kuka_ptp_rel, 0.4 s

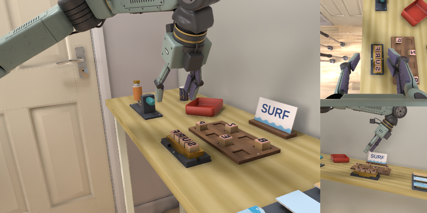R joints 18 118 105 71 72 116 -155, 627 -363 164, 15 51 -85, 96 -28 0, 70. Torso joints 618. Camera 247 -811 303, 57 77 -28, 79 -61 -7

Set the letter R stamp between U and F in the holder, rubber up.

END
